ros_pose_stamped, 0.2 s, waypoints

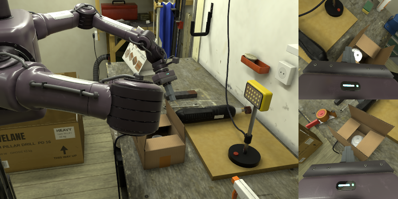R 442 10 228, 47 52 -71, 66 -75 -12, 0. L 637 100 224, 19 -58 -79, -87 -47 14, 0. Base. Camera 191 -799 765, 31 82 -48, 94 -34 1
right_pose: {position: {x: 0.4416, y: 0.0097, z: 0.2283}, orientation: {x: -0.874, y: -0.306, z: -0.331, w: 0.184}}
right_gripper: {position: 0.0000}
left_pose: {position: {x: 0.6374, y: 0.0995, z: 0.2244}, orientation: {x: 0.823, y: -0.468, z: 0.237, w: 0.218}}
left_gripper: {position: 0.0000}
base: {forward: 0.0000, left: 0.0000, turn_left: 0.000}

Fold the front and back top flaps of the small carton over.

right_pose: {position: {x: 0.4219, y: 0.0284, z: 0.2292}, orientation: {x: -0.841, y: -0.360, z: -0.362, w: 0.180}}
left_pose: {position: {x: 0.6495, y: 0.0805, z: 0.2256}, orientation: {x: 0.777, y: -0.529, z: 0.259, w: 0.222}}
left_gripper: {position: 0.0002}
base: {forward: 0.0000, left: -0.0001, turn_left: 0.000}
